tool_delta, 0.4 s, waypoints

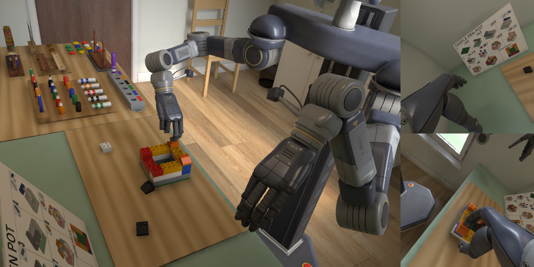R -25 607 899, -3 100 7, 48 8 -87, 37, tips 15 20 124, 24 72 125, 6 73 125, -10 40 66, -22 39 60. L 170 429 431, 0 100 0, 74 0 67, 96, tips 15 12 123, 21 -106 124, 4 -106 125, -13 -107 122, -28 -104 102. Base. Camera 718, 7 55 83, 99 -12 0

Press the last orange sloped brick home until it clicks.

R500502520501501501501t500500500i500501500m500501500r500500500l500501499 L500499502 B500500500
